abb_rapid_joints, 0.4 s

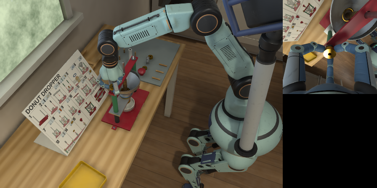R joints -23 21 83 -4 66 -168, 480 207 252, 0 1 -100, -98 -22 0, 26, tips 0 -22 131, 18 10 132, -17 11 132. Torso joints 229. Base. Camera 86 862 1120, 24 -60 -77, -93 -37 0
MoveAbsJ [-23.3,21.4,83.0,-3.6,66.4,-168.3], vmax, fine, tool0;
g_MoveTo 26.2;
Set_thumb [0.0,-21.7,131.4];
Set_index [18.3,9.9,131.9];
Set_middle [-17.3,11.5,132.2];
Set_torso [229.4];
Set_base [0.0,0.0,0.0];

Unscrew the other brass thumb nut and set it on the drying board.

MoveAbsJ [-23.4,20.7,81.7,-3.6,68.4,-168.1], vmax, fine, tool0;
g_MoveTo 11.6;
Set_thumb [0.0,-18.0,129.0];
Set_index [12.2,6.0,127.9];
Set_middle [-10.4,9.3,129.0];
Set_base [0.0,0.1,0.0];
